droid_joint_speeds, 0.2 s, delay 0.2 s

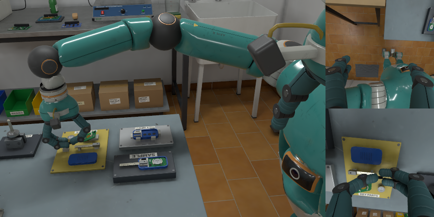R joints 130 47 -104 51 117 -86 19, 665 -193 33, -4 -1 -100, 99 15 -4, 3, tips 0 -12 130, 12 6 130, -12 11 132. L joints 164 86 -76 114 -37 115 -13, 301 219 310, 0 0 -100, 0 -100 0, 126, tips 0 75 145, 12 -74 147, -12 -74 147. Torso joints 355. Base. Camera 467 421 507, -7 -85 -53, -100 9 -2

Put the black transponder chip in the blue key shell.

[0.17, 0.75, -0.02, 1.36, -0.24, 0.21, 0.69, 1.00, 0.000, 0.000, 0.000, 0.000, 0.000, 0.000, 0.000, 0.000, 0.000, 0.00, 0.01, 0.00, 0.00, 0.00, 0.00, 0.00, 0.00, 0.000, 0.000, 0.000, 0.000, 0.000, 0.000, 0.000, 0.000, 0.000, 0.000, 0.000, 0.000, 0.00]
